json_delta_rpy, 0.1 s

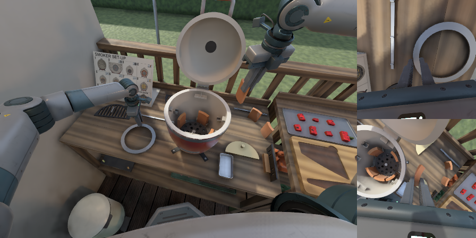R 512 -345 366, 13 0 -99, 10 -100 1, 14. L 666 129 43, 0 1 -100, -99 16 0, 20. Base. Head -9 52. Camera 130 -14 725, 60 -10 -79, -16 -99 0

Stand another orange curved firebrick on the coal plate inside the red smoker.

{"right": {"position": {"x": -1.6, "y": 29.3, "z": 0.7}, "rotation": {"roll": 0.1, "pitch": 0.0, "yaw": 0.5}, "grip": 0.00}}
